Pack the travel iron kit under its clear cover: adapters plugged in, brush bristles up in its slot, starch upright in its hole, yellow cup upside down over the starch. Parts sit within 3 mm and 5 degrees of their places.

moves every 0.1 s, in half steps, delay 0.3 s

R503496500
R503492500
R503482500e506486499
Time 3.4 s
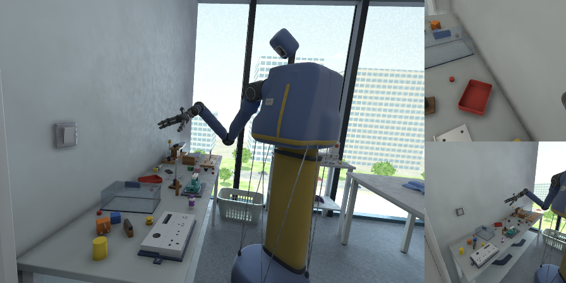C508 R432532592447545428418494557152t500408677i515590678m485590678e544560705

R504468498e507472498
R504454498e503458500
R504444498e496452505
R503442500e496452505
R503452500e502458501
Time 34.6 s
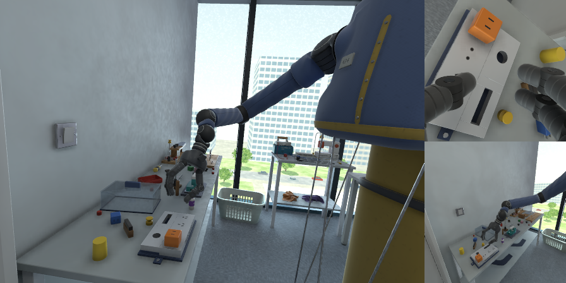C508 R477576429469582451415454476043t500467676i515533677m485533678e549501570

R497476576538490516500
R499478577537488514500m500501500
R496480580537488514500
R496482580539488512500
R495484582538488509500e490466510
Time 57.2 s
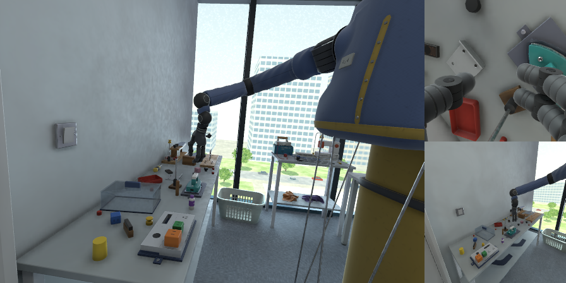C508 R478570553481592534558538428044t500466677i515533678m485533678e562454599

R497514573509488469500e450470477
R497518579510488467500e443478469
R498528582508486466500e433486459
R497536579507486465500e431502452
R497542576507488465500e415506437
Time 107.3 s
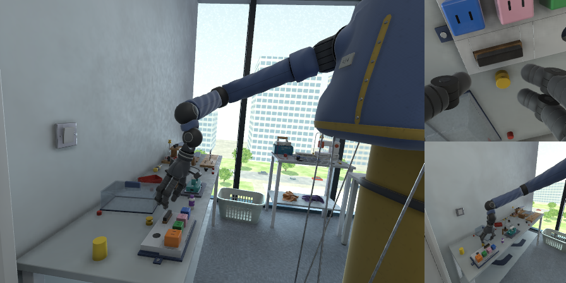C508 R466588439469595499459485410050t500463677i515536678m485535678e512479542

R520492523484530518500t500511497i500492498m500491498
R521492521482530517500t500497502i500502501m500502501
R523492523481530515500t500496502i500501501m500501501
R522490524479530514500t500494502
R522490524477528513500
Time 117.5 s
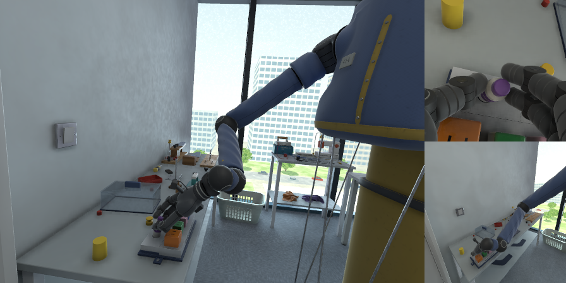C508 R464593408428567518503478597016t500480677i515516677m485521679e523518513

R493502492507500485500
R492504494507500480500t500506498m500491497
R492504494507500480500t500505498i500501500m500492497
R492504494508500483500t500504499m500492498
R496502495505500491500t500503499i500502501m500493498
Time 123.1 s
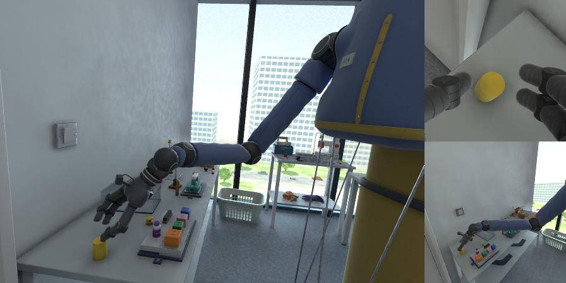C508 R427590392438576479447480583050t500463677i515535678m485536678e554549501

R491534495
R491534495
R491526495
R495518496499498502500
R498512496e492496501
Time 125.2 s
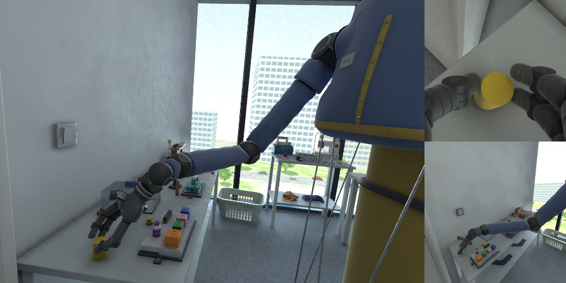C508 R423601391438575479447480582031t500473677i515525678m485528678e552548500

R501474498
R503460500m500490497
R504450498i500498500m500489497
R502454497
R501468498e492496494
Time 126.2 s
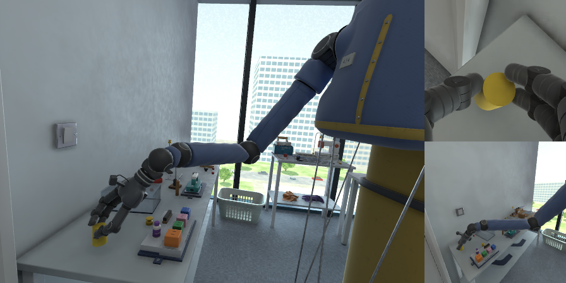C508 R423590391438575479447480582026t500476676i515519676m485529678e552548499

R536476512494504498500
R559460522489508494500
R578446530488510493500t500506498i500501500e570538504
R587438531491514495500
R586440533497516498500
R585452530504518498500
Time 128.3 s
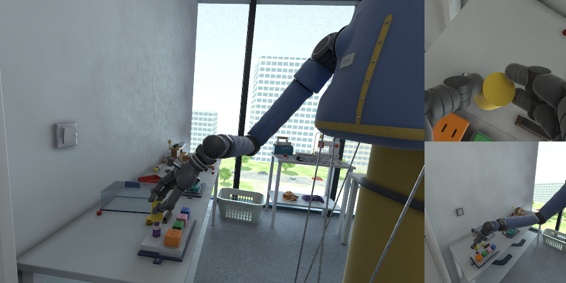C508 R462577407434575497472479594026t500476676i515520676m485528678e558543526

R501542498e487488507
R504538498500500500500e499498502
R504528498e502500501
R504518498e503502500
R502508497e504502498
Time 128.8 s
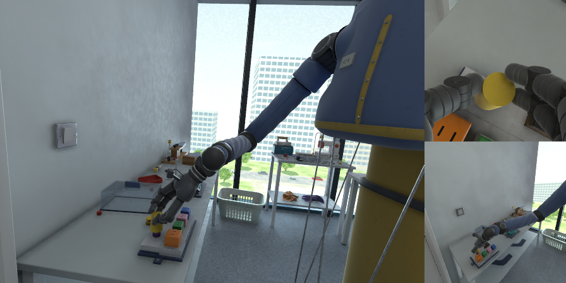C508 R462587407434575496472480594026t500476676i515520676m485528678e554538529

Re507504498
hold
Rt500506498
hold
Rt500504499m500492498
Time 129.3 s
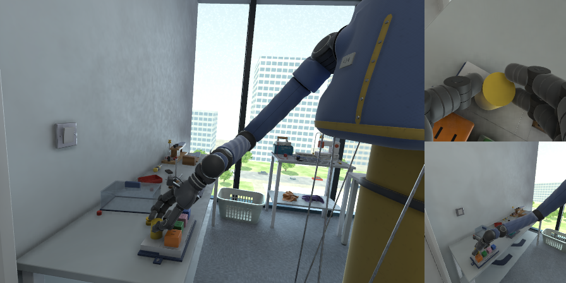C508 R462593407434575496472480594026t500476676i515519676m485528678e553537529

Rt500502500m500497500
Rt500499500i500501500m500501500
Rt500498500i500503500m500502500
Rt500497499i500504500m500503499
Rt500496500i500505500m500504500
Rt500492500i500511501m500506500
Ri500510501m500503500
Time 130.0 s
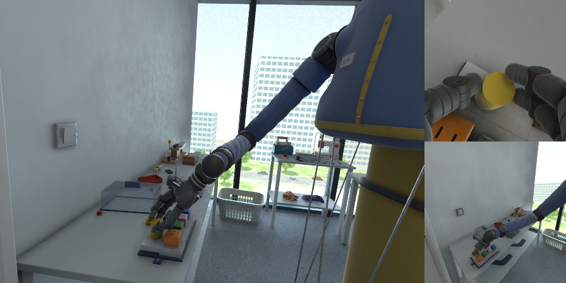C508 R462593407434575496472480594028t500474677i515520676m485530679e553538529

Ri500508501m500501500
Rt500498500
hold
hold
hold
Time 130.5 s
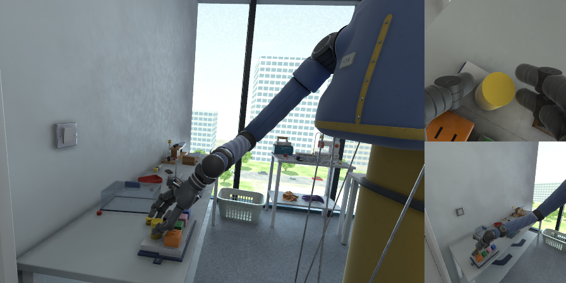C508 R462593407434575496472480594045t500466676i515532677m485535678e553538529

hold
R503496500
R503488500
R501476498
R502460497
R502448497
R503454500
R502468501
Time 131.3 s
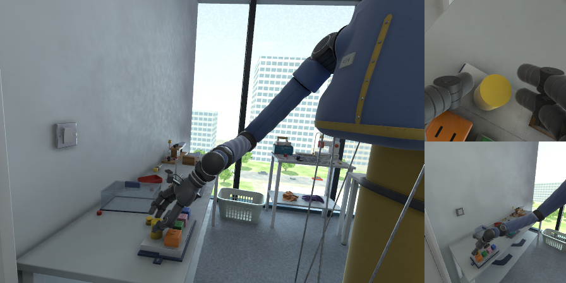C508 R462590407434575496472480594047t500465676i515533678m485535678e554538529

R503484500
hold
hold
hold
R498494503504496501500t500504500i500496500m500494499
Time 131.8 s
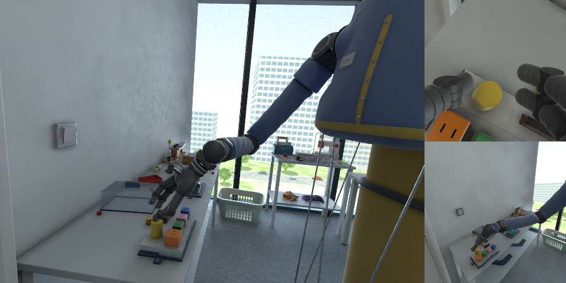C508 R462582407434575496472480594047t500465676i515533678m485535678e557541528

R494488508509490502500
R488484516514480501500t500504500i500496500m500495500
R485482526519474502500t500504500i500496500m500496500e515504514
R483478532522470504500t500504500i500496500m500496500e509496522
R480476533523470503500t500507498i500495499m500495499e508496519
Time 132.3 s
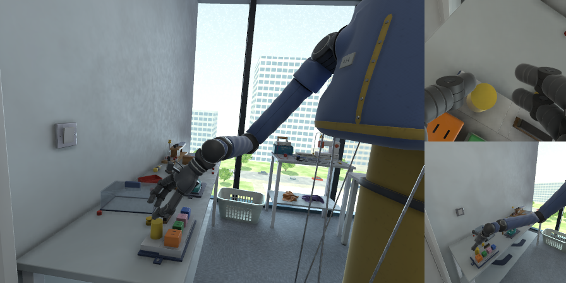C508 R461580409434575496467476591039t500468676i515530678m485530678e557541528

R482480529523470503500t500502500i500498500m500498500e514502511
R481480531523470503500t500506499i500496499m500495499e509498515
R481484531523470503500t500498501i500501501m500501501
R480484533524470501500t500498501i500501501
R480486533524470501500
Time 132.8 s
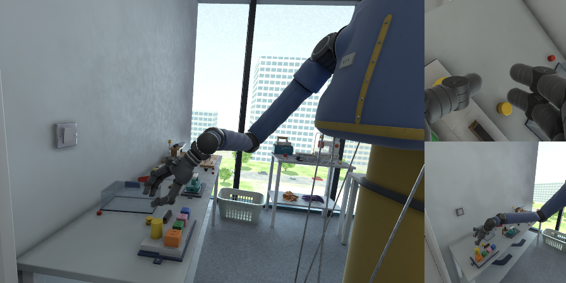C508 R455576417433574493445458572028t500474676i515525677m485525677e559540533

R480488533524470501500m500501500
R479488534524470501500e479470527
R479490534524470501500e475466529
R479488534524470501500
R480490533523470500500
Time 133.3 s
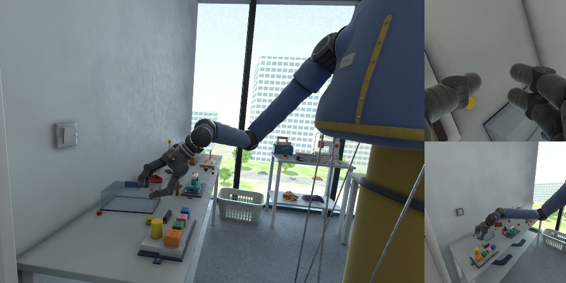C508 R450573425434575491431444547030t500473676i515526678m485526678e558537537

R479490534523470500500
R479492534524470498500
R479490534525470497500e467458523
R480490533525470497500
R479490534525470497500
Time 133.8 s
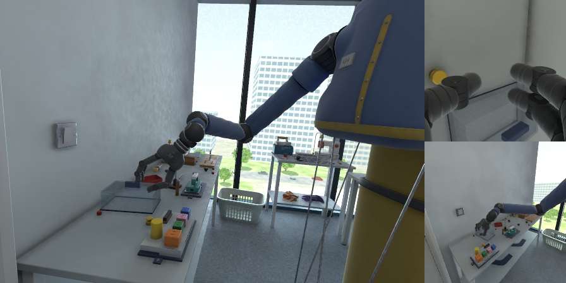C508 R443571435436576489423437509030t500473677i515526678m485526678e552528545

R480492533524470495500
R478488531522470494500
R478490531523470493500
R480490533523470493500
R480490533522470491500
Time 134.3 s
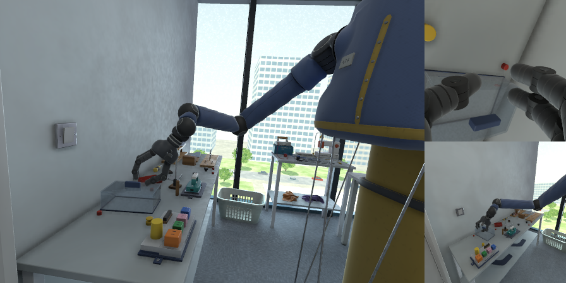C508 R437569445441580490424441473030t500473677i515526678m485526678e545518550

R480490533523470490500
R480492530523470490500
R481494528520470490500
R480496530519470489500
R481496531520468487500
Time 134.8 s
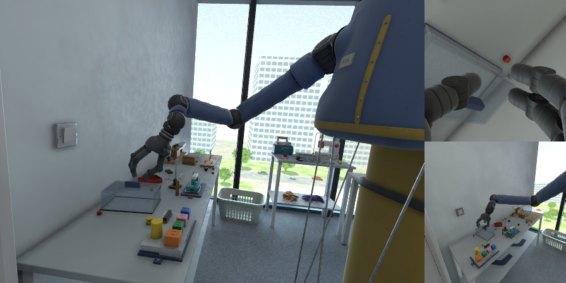C508 R431568454449586491433455441030t500473677i515526678m485526678e537508552

R481496528520468487500e463450499
R481502528519468489500e457428507
R481504531519468489500e457424507
R482506529517468488500e461436498
R482508527515468487500e462442491
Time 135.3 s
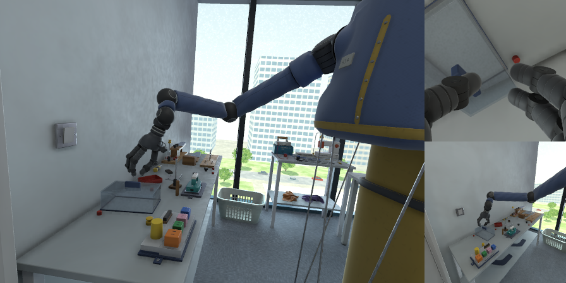C508 R426568462460592494450473418030t500473677i515526678m485526678e529499551

R482510527514466485500e463446486
R484510528514466485500e462448481
R485512526514468485500e465458476
R485510523511470486500e468464473
R488508519509476489500e473468476
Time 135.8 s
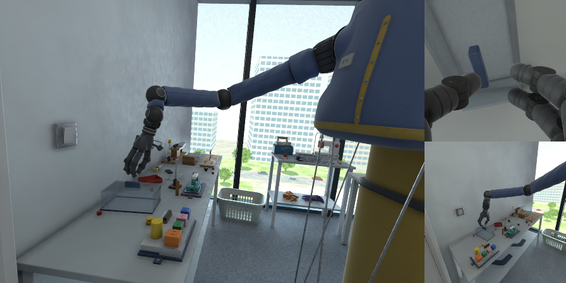C508 R421572470473596497476490403030t500473677i515526678m485526678e519481551

R492504514506484492500e479476481
R498500506504492495500
hold
hold
hold
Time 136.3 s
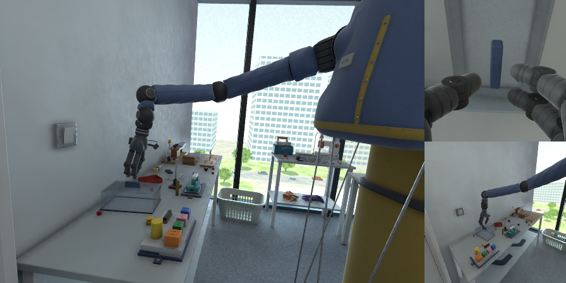C508 R417575475482598500497499400030t500473677i515526678m485526678e512471546

R502508497
R501518496
R501530496502500501500
R501534496
R500534497
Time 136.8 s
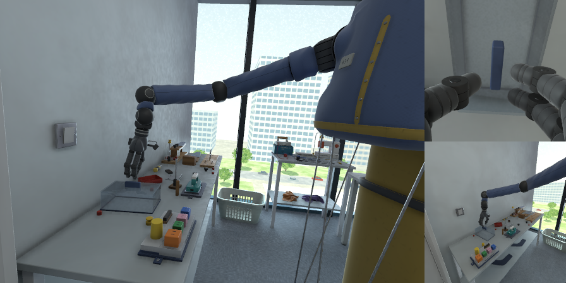C508 R417576475483599500498500400030t500473677i515526678m485526678e511471545

R500528500
R501520498
R501510498
R501502498
R504498498
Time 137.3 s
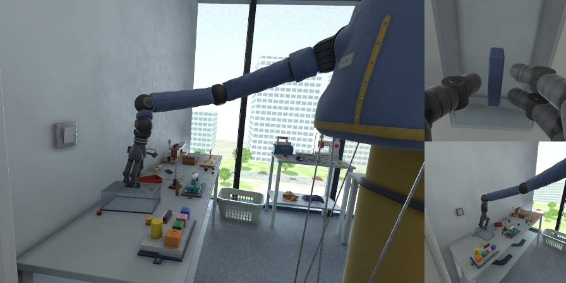C508 R416585475483599501498500400030t500473677i515526678m485526678e511475543

R504498498
hold
Rt500504500i500496500m500496500
Rt500512500i500488500m500488500
Rt500503499i500498499m500498499
Rt500513496i500490497m500490497
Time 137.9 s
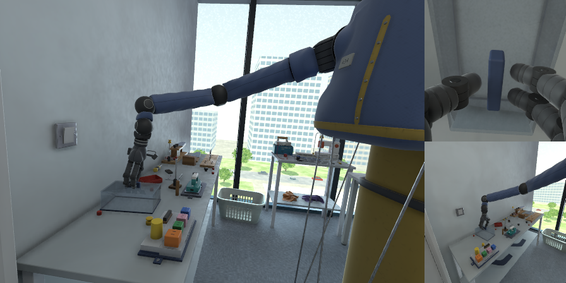C508 R416587475483598501498500400030t500473677i515526678m485526678e511476542

Rt500500501i500495500m500495500
Rt500511497i500491498m500491498
Rt500521491i500484494m500484494
Rt500530484i500479490m500479490
R501496498t500526486i500481491m500481491
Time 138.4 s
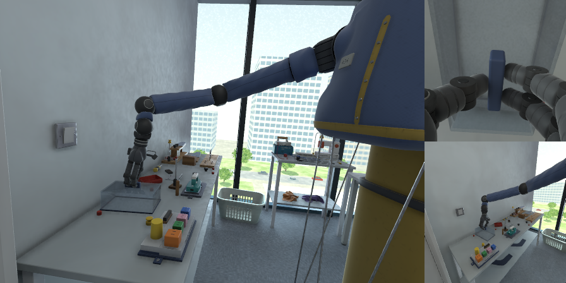C508 R416587475483598501498500400013t500482676i515517677m485517677e511476542

R502486497t500526487i500480492m500480492
R502474497m500481492
R503456500t500525488
R503444500
R502448497t500524488i500481492m500481492
R502464497t500523489
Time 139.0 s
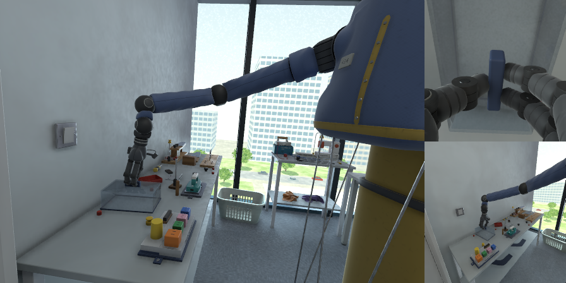C508 R416586475483598501498500400010t500484676i515516677m485516677e511476543

R502480497m500482492
hold
hold
R510492490500494503500
R522486481501486506500
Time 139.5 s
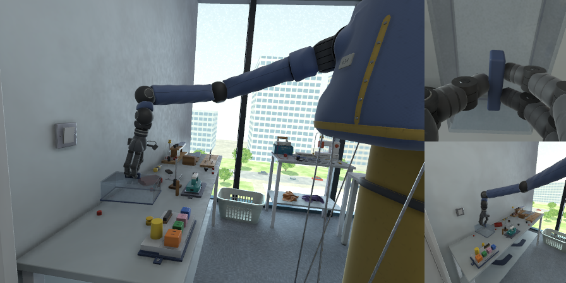C508 R416575475482598501498500400010t500484676i515516678m485516677e511472544

R536480470501476511500
R547474458502470514500e518492532
R554472453503466512500
R555468451505464514500
R555468451505462514500
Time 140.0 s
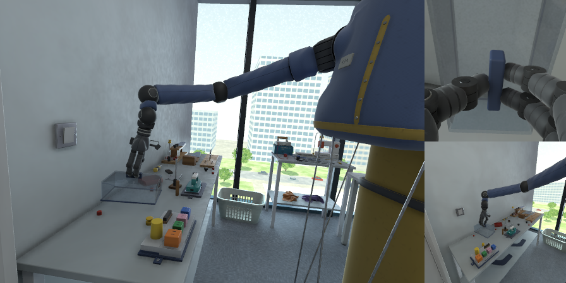C508 R420574471478598499508501400010t500484676i515516678m485516677e513471548

R555466449506462512500
R555466449507462508500
R556466450508462506500
R556466450508462503500
R555466449507462500500
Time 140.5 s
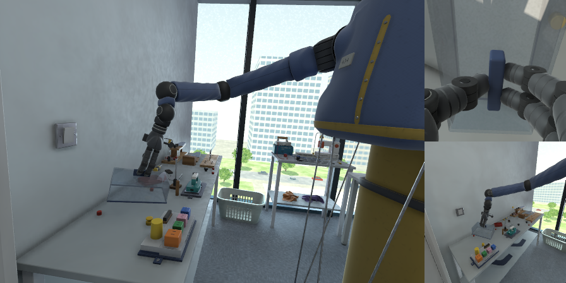C508 R434566459467594494539508408010t500484676i515516678m485516677e517469555

R555466449507462498500
R555468449508462496500e483478487
R553470447508462493500e473456482
R552474449506462492500e475456481
R551480451506462489500e476460479
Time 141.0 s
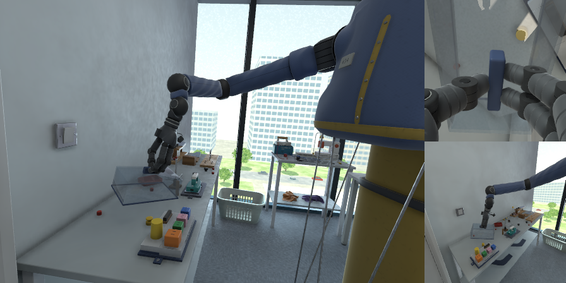C508 R448558446467594489568516428010t500484676i515516678m485516677e516466554

R551490453504462488500e475458476
R548498454503462487500e478470476
R548508454503462487500e482492474
R546520457501464486500
R539530462500468487500
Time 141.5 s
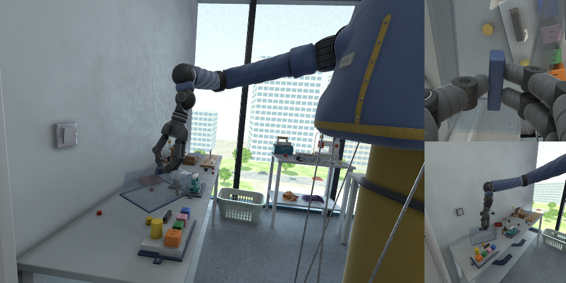C508 R462554433478596485589514457010t500484676i515516678m485516677e509455548

R528542474499478492500
R518550483499488494500
R509554492
R504552495
R503540500499500502500
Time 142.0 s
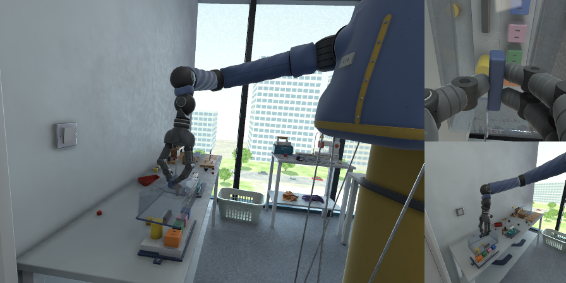C508 R473561423493598481599504486010t500484676i515516678m485516677e505457541

R503526500
R503510500
hold
hold
R504502498
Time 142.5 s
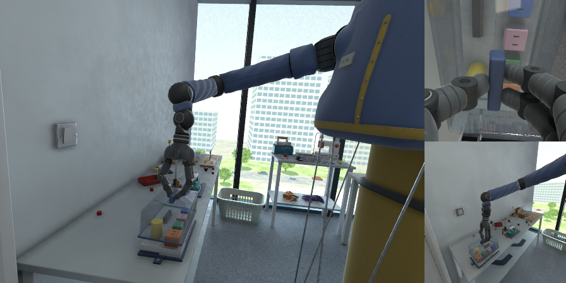C508 R473574422495598480599503488010t500484676i515516678m485516677e506465539

R507510498500500497500
R505512496
R502508497
R502502497e498498499
R501500496
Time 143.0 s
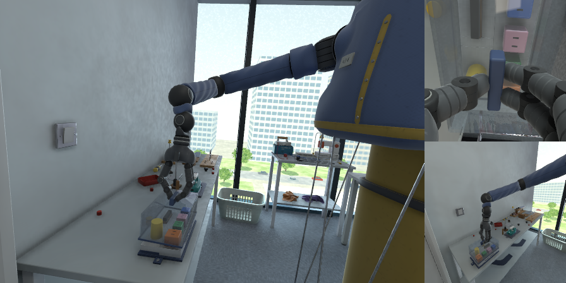C508 R474576422496598480599502488010t500484676i515516678m485516677e506466539

R498498496
R498498496
R498498496
R500502497501500498500
R500504497502500497500t500522490m500482493
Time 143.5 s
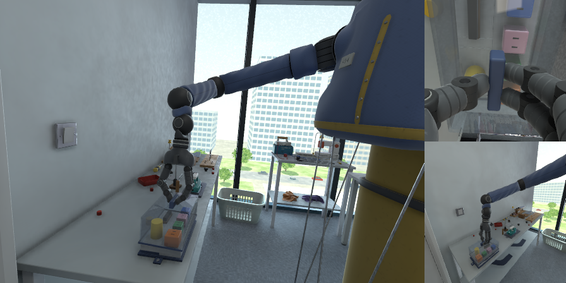C508 R474578422496598480599501488010t500484676i515516678m485516677e506466538

R499506494502500497500
R498506496502500497500
R501506498502500497500
R503502500
hold
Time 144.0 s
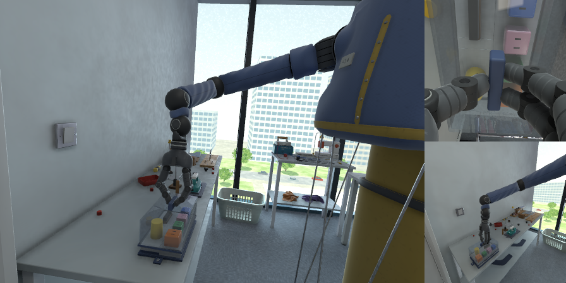C508 R473579421498598481599500488010t500484676i515516678m485516678e505467536

R503496500500500500500
Rt500521490i500482492m500483493
R501498498
R501504498
R501512498498500499500
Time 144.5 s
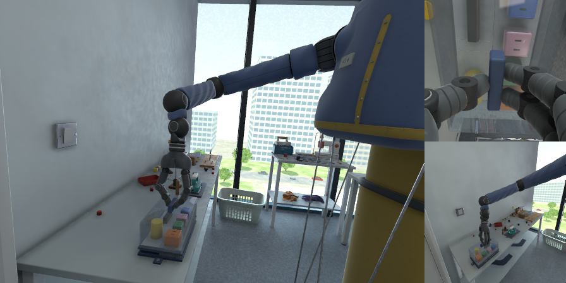C508 R473581421500598482599498488010t500484676i515516678m485516678e504467535

R503514500
R503514500498500499500
hold
R501500498
hold
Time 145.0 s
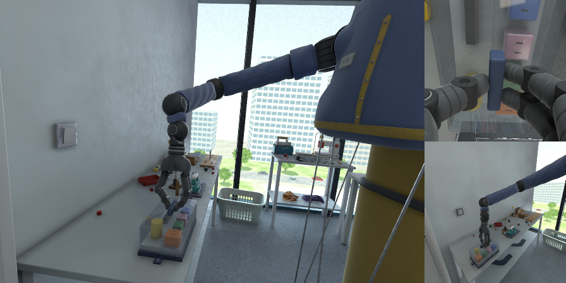C508 R472584421501598481599497488010t500483676i515516678m485516678e505469535

hold
R503502500t500517493i500486495m500486495
Rt500506498i500495498m500495498
Rt500499500i500501500m500501500
Rt500498500i500502500m500502500
R504502498t500497500i500503500m500503500
Rt500496500i500504500m500504500
Rt500487500i500512500m500512500
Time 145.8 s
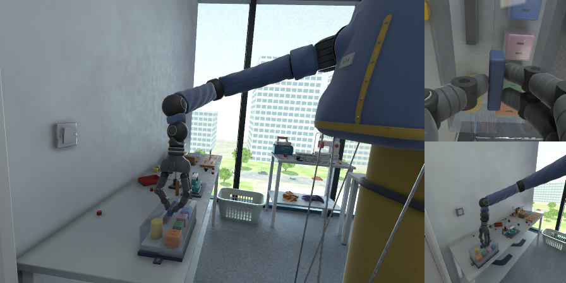C508 R472585421501598481599497488012t500483676i515517678m485517678e505470535

Rt500480500i500523500m500519500
Rt500482500i500526499m500518500
Ri500513500
Ri500503500
hold
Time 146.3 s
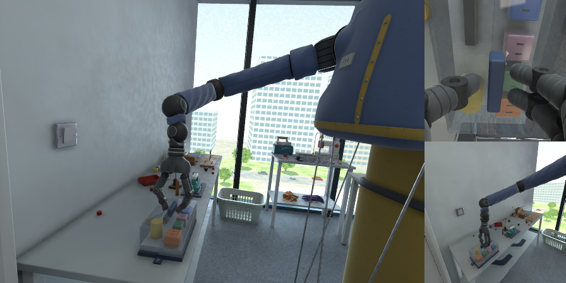C508 R472585421501598481599497488038t500469676i515529678m485529678e505470534

Ri500498500
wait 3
R501494498
R501484498
R501468498
R503446500
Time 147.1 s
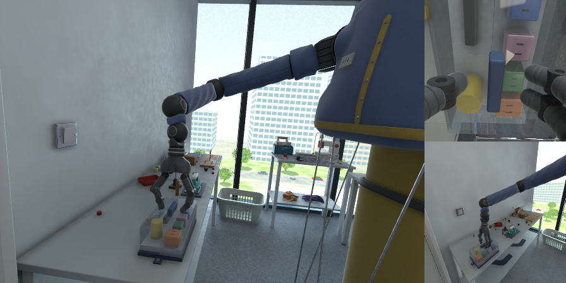C508 R472585421501598481599497488060t500458676i515541678m485540678e505470534

R502430497
R502424497
R502426497e492458507
R501440498
R501456498
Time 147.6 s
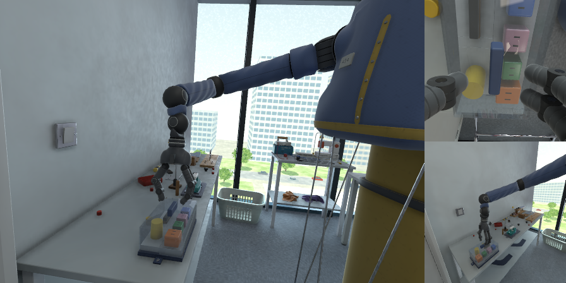C508 R472575421501598481599497488060t500458676i515541678m485540678e505465536

R504478498
hold
hold
hold
hold
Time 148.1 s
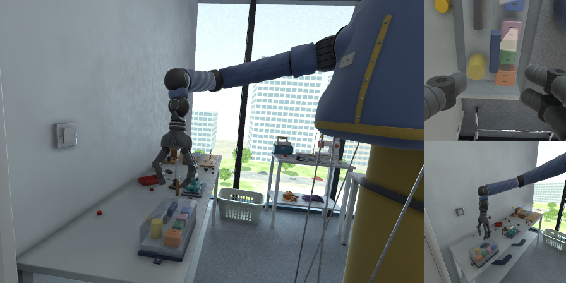C508 R473562421501598481599497488060t500458676i515541678m485540678e503458537

hold
hold
hold
hold
hold
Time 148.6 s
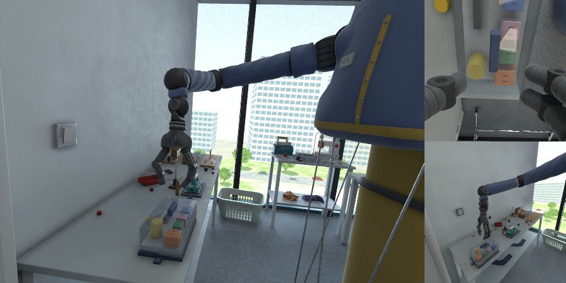C508 R473562421501598481599497488060t500458676i515541678m485540678e503458537

hold
hold
hold
hold
hold
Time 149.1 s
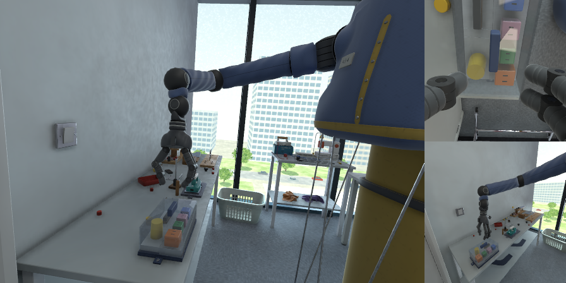C508 R473562421501598481599497488060t500458676i515541678m485540678e503458537

done
